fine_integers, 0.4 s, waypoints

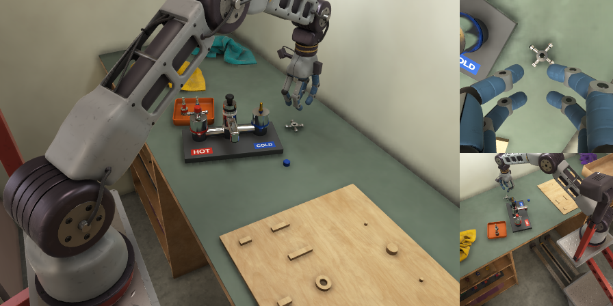R 945 274 108, -1 -1 -100, 95 32 -1, 25, tips 19 -21 146, 18 20 145, -18 20 146, -18 -20 145. Base. Camera 348 -484 690, 34 69 -64, 90 -44 -1
94500,27443,10785,-18220,-25517,196,2526,1889,-2128,14576,1843,1998,14542,-1842,1996,14556,-1842,-1999,14539,0,0,0

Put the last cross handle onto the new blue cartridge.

95651,27249,3479,-18457,-25402,93,3009,1889,-2328,14676,1842,2298,14642,-1842,2296,14656,-1842,-2299,14639,7,5,1
